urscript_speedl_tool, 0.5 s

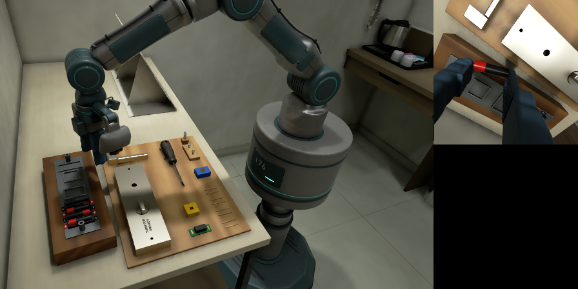R -249 547 637, 1 100 2, 71 1 -71, 48. Base. Camera 658, 7 59 80, 99 -11 0

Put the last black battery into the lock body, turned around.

speedl(in_tool([-0.085, 0.038, -0.002, -0.01, -0.08, 1.23]), a=5)
rq_move(146)
set_base([0.000, 0.000, 0.000])
